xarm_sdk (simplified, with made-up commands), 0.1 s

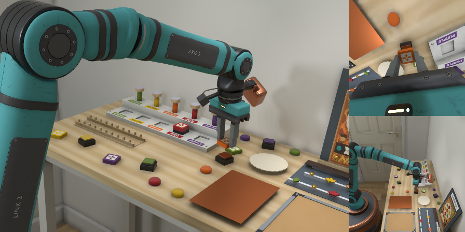R 748 -144 869, 3 -1 -100, 30 95 0, 37. Base. Camera -275 -630 1380, 78 51 -37, 56 -83 5
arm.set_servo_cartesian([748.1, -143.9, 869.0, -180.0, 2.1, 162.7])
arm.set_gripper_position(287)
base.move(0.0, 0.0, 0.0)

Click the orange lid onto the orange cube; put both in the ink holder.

arm.set_servo_cartesian([747.9, -143.8, 855.3, -180.0, 2.0, 162.2])
arm.set_gripper_position(210)
